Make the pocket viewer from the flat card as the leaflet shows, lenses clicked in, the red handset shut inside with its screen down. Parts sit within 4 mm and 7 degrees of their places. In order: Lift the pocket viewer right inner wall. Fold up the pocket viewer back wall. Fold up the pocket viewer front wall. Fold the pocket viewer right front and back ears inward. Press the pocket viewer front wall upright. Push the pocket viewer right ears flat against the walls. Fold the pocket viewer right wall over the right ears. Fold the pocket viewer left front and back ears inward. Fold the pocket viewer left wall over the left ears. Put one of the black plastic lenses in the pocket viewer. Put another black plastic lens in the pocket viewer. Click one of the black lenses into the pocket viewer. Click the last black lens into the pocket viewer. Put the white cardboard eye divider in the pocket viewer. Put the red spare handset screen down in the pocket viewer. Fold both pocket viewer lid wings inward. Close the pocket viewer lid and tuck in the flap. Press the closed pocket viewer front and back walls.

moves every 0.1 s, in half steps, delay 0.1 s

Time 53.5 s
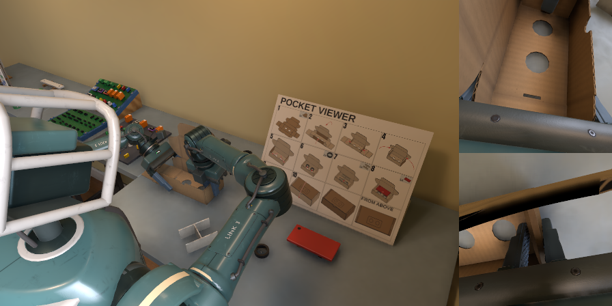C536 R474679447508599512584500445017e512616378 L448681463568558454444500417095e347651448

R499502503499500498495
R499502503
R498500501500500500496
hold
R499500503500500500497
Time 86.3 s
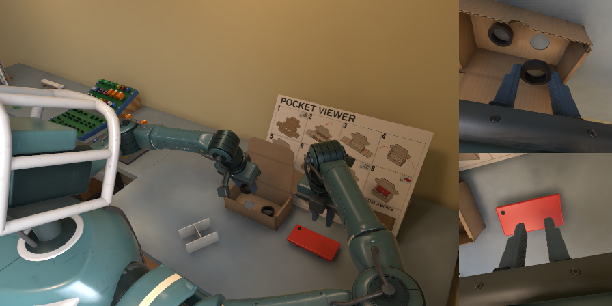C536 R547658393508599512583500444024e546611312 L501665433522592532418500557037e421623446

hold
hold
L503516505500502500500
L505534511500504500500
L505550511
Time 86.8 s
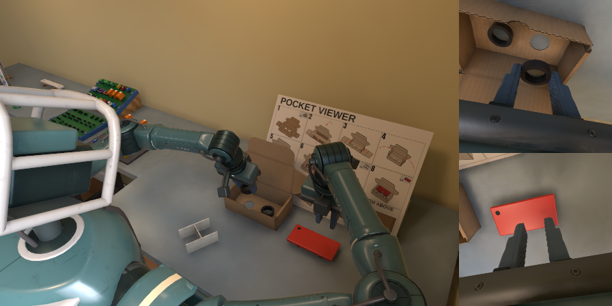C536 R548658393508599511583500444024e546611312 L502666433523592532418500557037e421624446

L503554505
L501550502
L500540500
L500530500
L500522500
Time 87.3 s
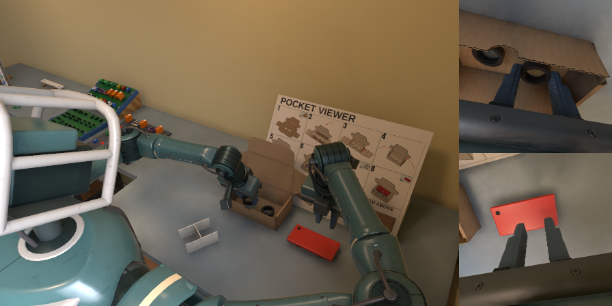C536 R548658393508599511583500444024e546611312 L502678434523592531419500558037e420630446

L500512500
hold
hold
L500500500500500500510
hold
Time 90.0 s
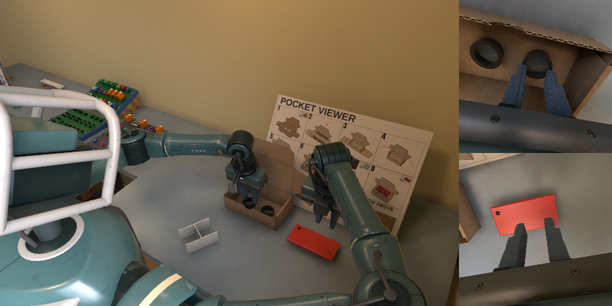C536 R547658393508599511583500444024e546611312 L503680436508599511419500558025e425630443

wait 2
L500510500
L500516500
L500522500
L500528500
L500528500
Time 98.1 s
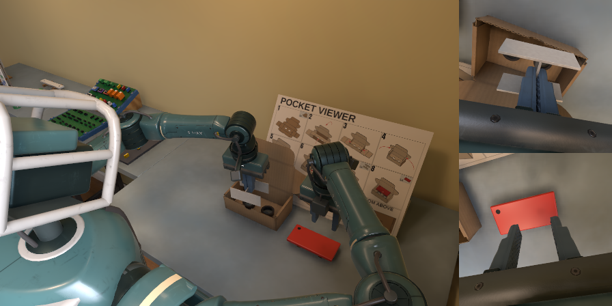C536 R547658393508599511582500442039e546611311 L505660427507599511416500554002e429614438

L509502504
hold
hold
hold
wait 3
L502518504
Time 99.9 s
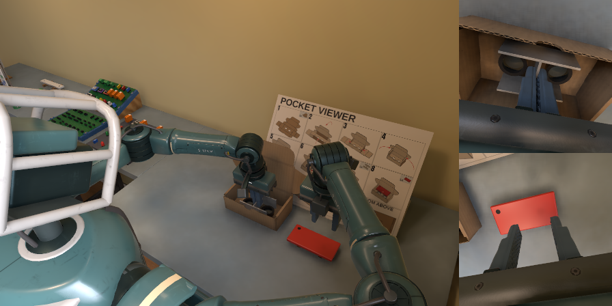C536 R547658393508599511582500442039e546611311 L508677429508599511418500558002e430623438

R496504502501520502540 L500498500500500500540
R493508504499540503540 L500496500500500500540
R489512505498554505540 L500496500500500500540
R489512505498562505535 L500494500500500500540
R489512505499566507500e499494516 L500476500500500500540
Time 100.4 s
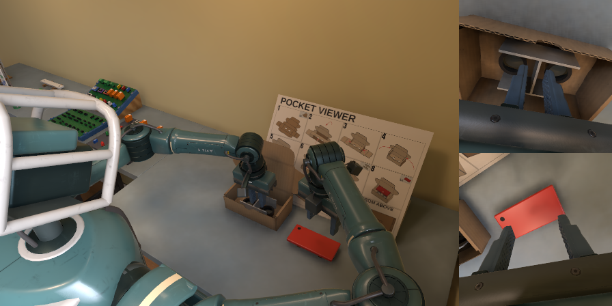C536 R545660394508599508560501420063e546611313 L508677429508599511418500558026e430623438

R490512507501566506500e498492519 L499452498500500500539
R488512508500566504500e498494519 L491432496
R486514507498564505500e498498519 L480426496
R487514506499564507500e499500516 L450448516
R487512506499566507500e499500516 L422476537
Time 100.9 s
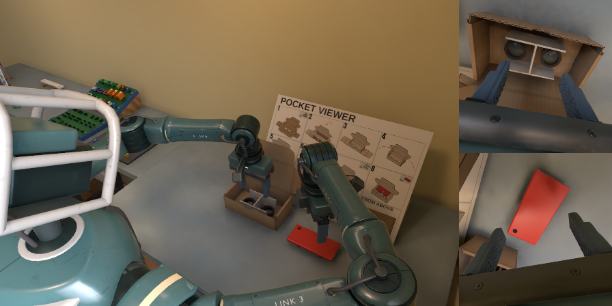C536 R542663395506600503504502400084e546610318 L505662429508599511418500558070e429616439

R486512507499566507500e499500512 L406494549
R487512506500564504500 L402496554
R490512507500558504500 L402496554
R490510507500548504500 L401496552
R495506503499528503500 L403498551
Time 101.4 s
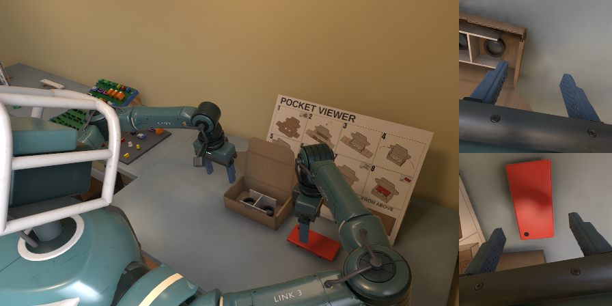C536 R539667397501600500449501414084e545610322 L480660442508599511418500558070e406615453

L406498549
R500500500 L422498541
L444498531
L470498515
L489500505500500500500
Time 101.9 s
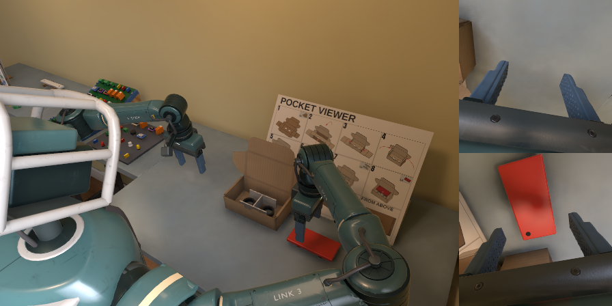C536 R538667397500600500442500418084e545610323 L460659453508599511418500558070e382617458

hold
hold
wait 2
R509518496
R516538492
R520548490
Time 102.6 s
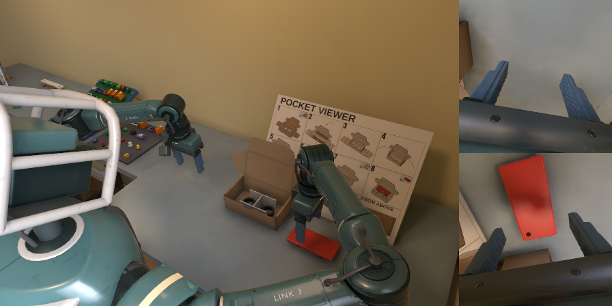C536 R539668397501600500442500418084e546611322 L459659453508599511418500558070e382617458

R516544492
R511538495
R504532498
R502518499
hold
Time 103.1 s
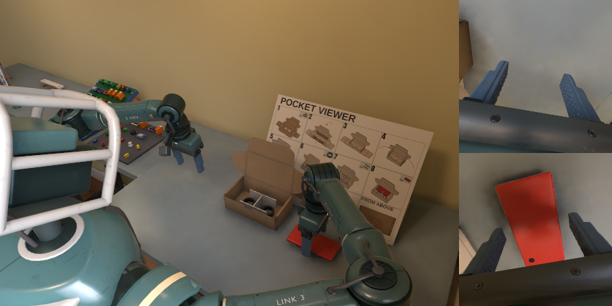C536 R542680395500600499442500418084e546616321 L460659453508599511418500558070e382617458

hold
hold
R500500500500500500471
hold
hold
hold
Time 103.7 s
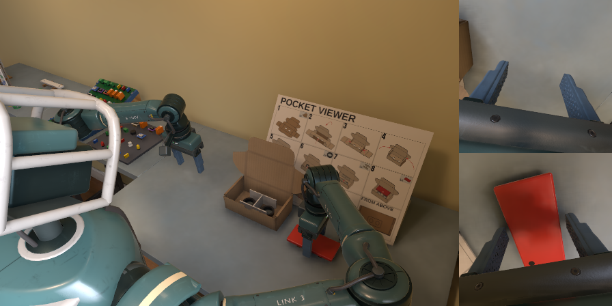C536 R542680395501600500442500418072e546616321 L459659453508599511418500558070e382617458

hold
hold
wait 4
R500488500
R500466500
R493444504e496472500
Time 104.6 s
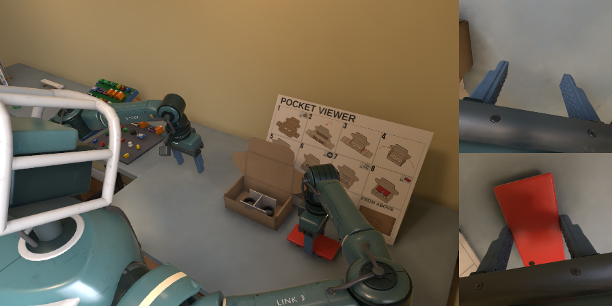C536 R543678395500600499442500418061e546616321 L460659453508599511418500558070e382617458

R480432510
R457436522
R429450533
R409468541
R398484547
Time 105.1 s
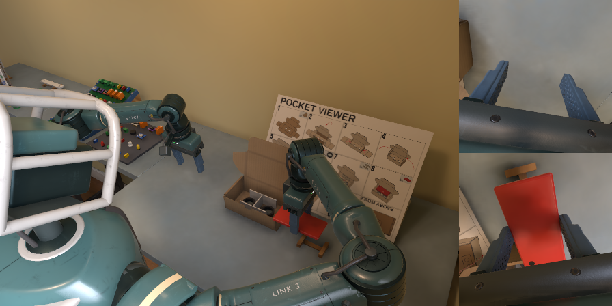C536 R531664401501600499442500418061e545609325 L460659453508599511418500558070e382617458

R396496548e478480567
R398504547e474484569
R409506541e474492564
R427508532e477496552
R454504521e483496533
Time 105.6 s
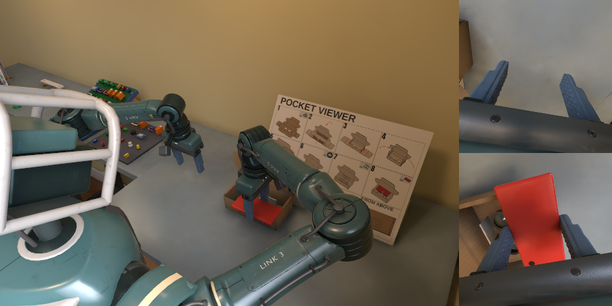C536 R505664412501600499442500418061e538605343 L459659453508599511418500558070e382617458

R480500510
hold
hold
hold
R508502516
R518504536
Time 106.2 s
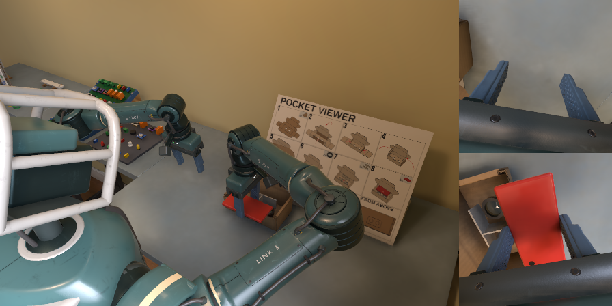C536 R501664414500600500442500418061e536604348 L460659453508599511418500558070e382617458

R524506548499498498500
R527506554498498496500
R525508554
R523514551499500498500
R516526532
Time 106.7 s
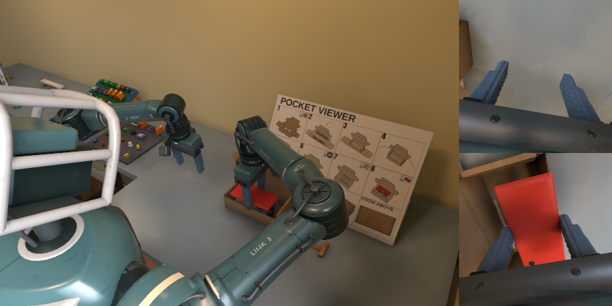C536 R506665426502600498443499418061e531607357 L459659453508599511418500558070e382617458

R506532513
R501530502
R500522500
R502512499
hold
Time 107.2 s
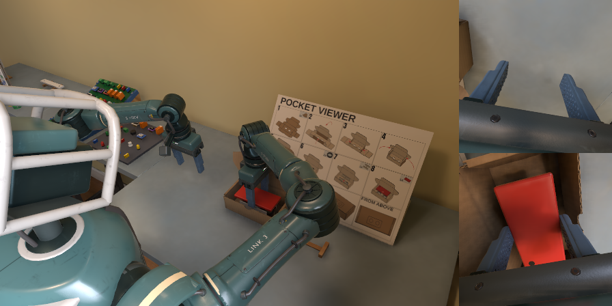C536 R508673431502600498443500418061e530611360 L460659453508599511418500558070e382617458

hold
hold
R498498501500500500510 L512496505489482501471
R500498500500500500506 L522490509478460500500
L533488512469446500500
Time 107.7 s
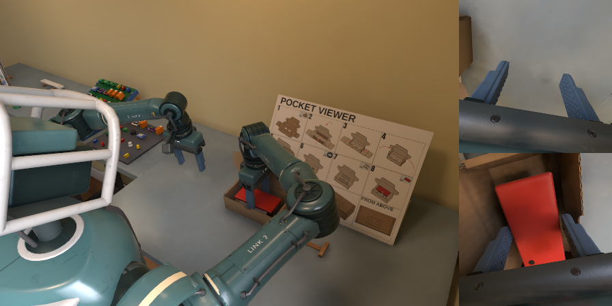C536 R509673431502600498443500418071e530611360 L462658454507600504411504545059e384617458

R500496500 L536486513465440502500
R498478501 L539484514465438502500
R499456498 L539484514464436500500
R497436490 L539484516464436500500
R496424484501500502500e500458482 L541482515464436500500
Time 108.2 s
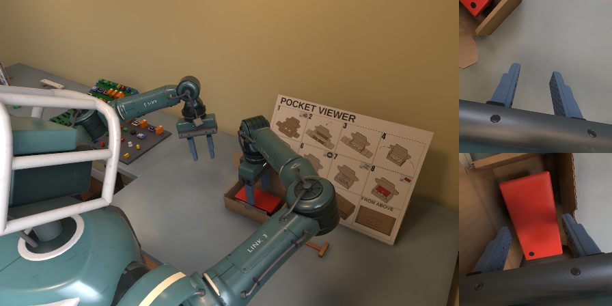C536 R508665430502600498443500418067e530607359 L472654458511596476401508486041e394618457

R504414478501500506500 L544482516464436500500
R513406473501500511500 L543482519464436500500
R520404472502502513500 L543482519464436500500
R521404471502502513500 L543482519464436500500
R524404472500500513500 L540484518469442500500
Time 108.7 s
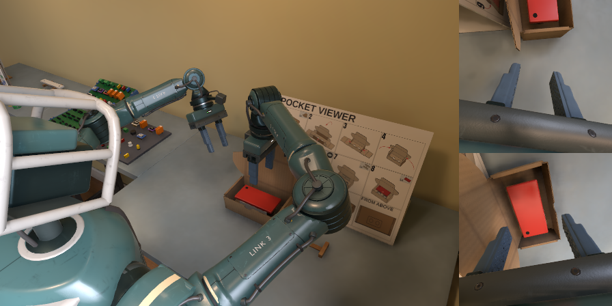C536 R511642424495600500443497418067e531599352 L483650462529586459423495437041e399620456

R532410475500500513500 L533486517473452500500e506500499
R552442487502502517500 L518492509485472501500e500494500
R572480502504502521500 L506496504
R581524515503502519500
R575554525503502514500
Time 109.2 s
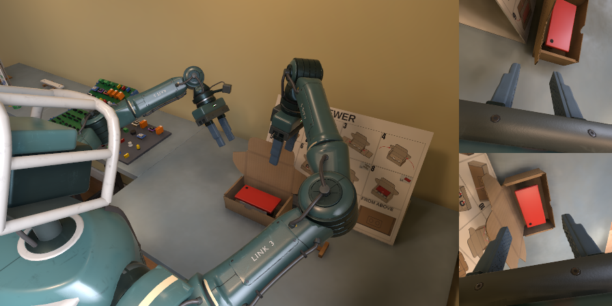C536 R527629421477597502443488419067e533598349 L488647465540580455444483419041e401620455

R568568528502500513500
R565566528501500511500
R555554524502502508500
R540540518501502506500
R521522510
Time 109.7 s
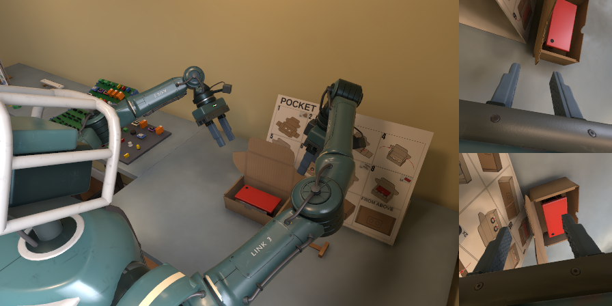C536 R542644428467594503444484419067e530608359 L488647465540580456444483419041e401620455

R506508504500500500500
hold
hold
hold
R497512499500500500460 L504512491500500500475
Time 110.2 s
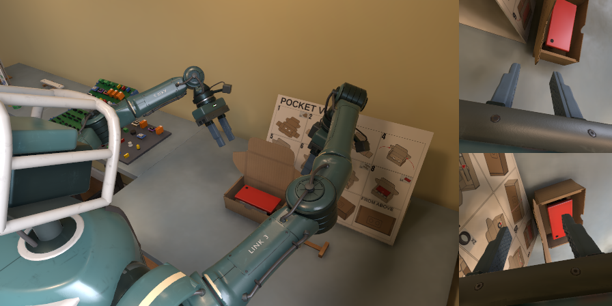C536 R543645428467594503444483419067e529608360 L488647465540580456444483419041e401620455

R493528499500500500460 L509524482
R490536498500502500460 L512532479
R488538499500502500460 L512532480500498500500
R489534501500500500468 L513530482
R491530500 L513526487
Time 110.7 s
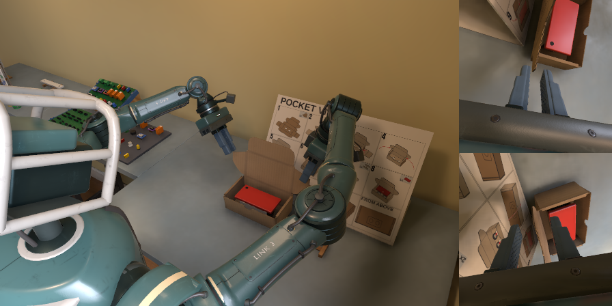C536 R541653428468595504443483419030e533612356 L491655460541580456444483419016e400624455

R494518501 L507514492
hold
L500500500
L500500500
R500500500502500499497 L500500500500500500497
hold
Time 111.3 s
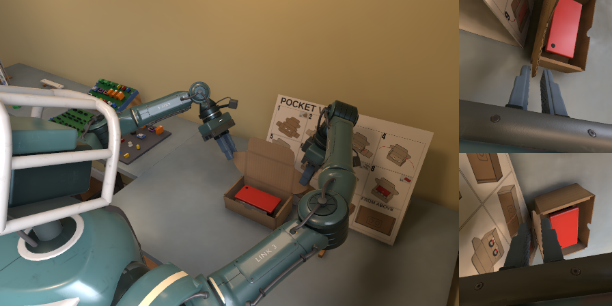C536 R540656428467595503443483419016e534613356 L492657459541580456444483419016e401625455

R500498500500500500500 L500500500500500500497
R500500500498500501497
R500500500 L500500500500500500497
R500500500500500500497
L500500500500500500497
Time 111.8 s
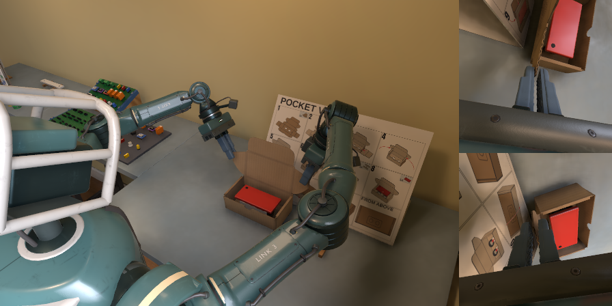C536 R540655428468595503443484419010e534613356 L492657459541580456444483419004e401625455

R500500500500500500497
hold
hold
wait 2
R502500499500502500500
R499500498499508498500 L498498496500492500500
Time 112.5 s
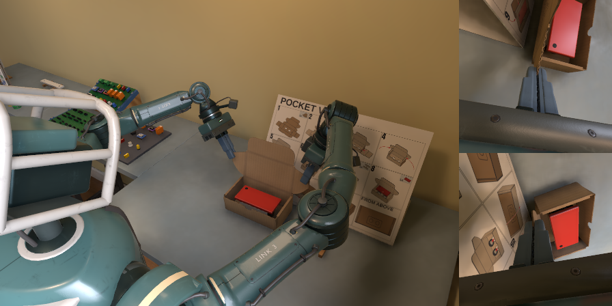C536 R540655428468595504443484419001e534613355 L492657459541580456444483419001e401625455

R498500496499516498500 L497498495501484502500
R496500496499522498500 L496496493502478504500
R495500494498526496500e513488473 L496496491502476504500
R495500494498528496500 L495498489503472501500
R493500495497530495500 L495498489504470503500
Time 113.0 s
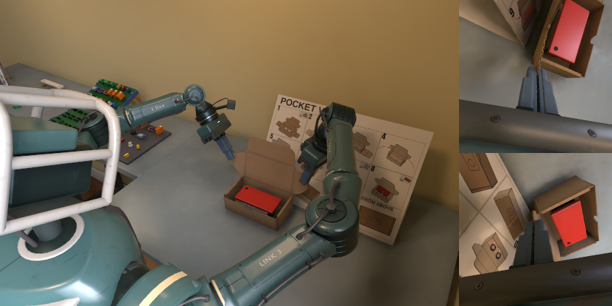C536 R539655427471595508429485431001e537612351 L491656457546582465460484410001e395624457

R493500495497534495500 L496496488502466504500
R492500493497538495500 L497496486504464503500
R489500492499542494500 L497496481505460502500
R487500493498544492500 L497498481506456504500
R486500494500548491500 L498498479507452501500
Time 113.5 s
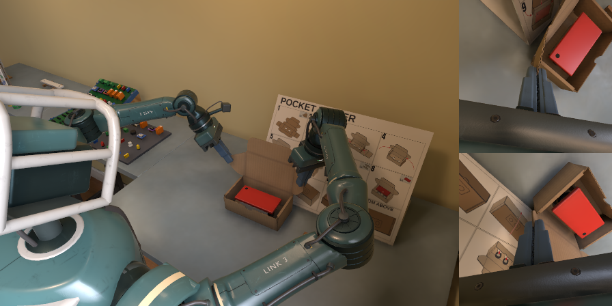C536 R536655425482597516408489463001e540609341 L490656452552585488497488401001e387619458

R486502494502550490500 L500498478509450500500
R483502493504550491500 L501500475509450500500
R483502493506550490500 L503502474510450497500
R482504496508550489500 L505504475511450495500
R482504496511548490500e497478486 L505504475510452493500
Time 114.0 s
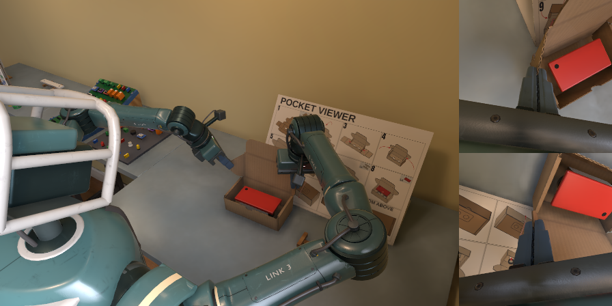C536 R532655424501597526400498508001e542605335 L490656446551583522542498409001e390611456

R482506496513548491500e495476487 L506506477512452492500
R482506496513548491500 L508506476512452489500
R483508497516546492500 L509508478512454487500e559486479
R484510499521542492500 L508508480512458485500e558490477
R486510498522534491500 L504510482513466482500
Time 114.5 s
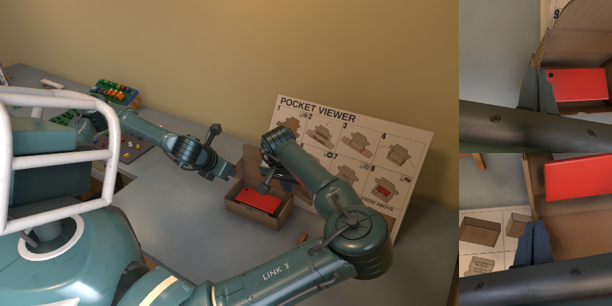C536 R527656423521591535413501549001e541600332 L492658441544573553576502435001e405607451

R487510497521526489500 L504512485515474481500
R491512496521518487500 L502512486516482483500
R493514495522512487500 L501514488518490482500
R495514494522506487500 L497516490519496484500
R495514494521502485500 L496516491519500484500
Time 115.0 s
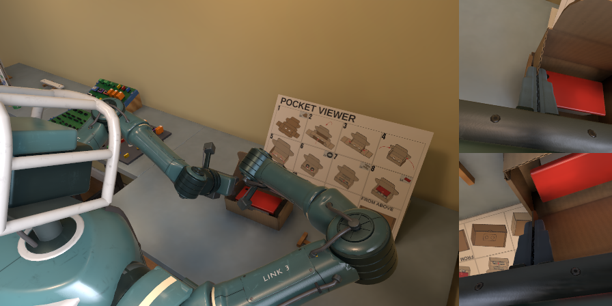C536 R525659421535580548422497562001e541600330 L492661438544556570585498448001e413609448

R496516493519498484500 L496516493519502484500e518508491
R497516495516498483500 L496516493518504487500e519498488
R500514496512496485500 L497514495515506490500e516490487
R501514497509494487500 L496514497514506493500e514490488
R501512497504494489500 L496512497511506495500e510494493
